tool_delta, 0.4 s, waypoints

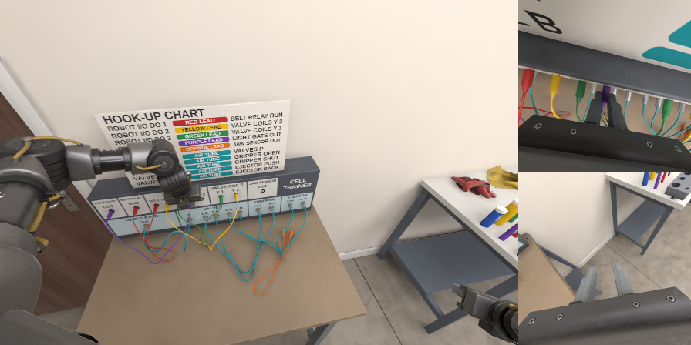R 506 551 199, 29 73 62, 91 0 -42, 30. L -259 594 523, -7 93 37, 98 0 19, 12. Base. Head 16 40. Camera 1626, 0 64 77, 100 0 0

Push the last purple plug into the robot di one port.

R500500500 L500500500500500500518 B500500500 E499500
